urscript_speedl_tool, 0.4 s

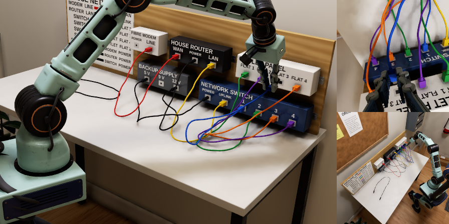R 332 505 1371, 27 88 40, -81 -1 59, 15. Base. Camera 1492, 2 41 91, 100 -4 0

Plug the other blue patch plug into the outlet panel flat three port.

speedl(in_tool([-0.048, 0.000, 0.028, 0.00, 0.00, 0.00]), a=5)
rq_move(255)
set_base([0.000, 0.000, 0.000])
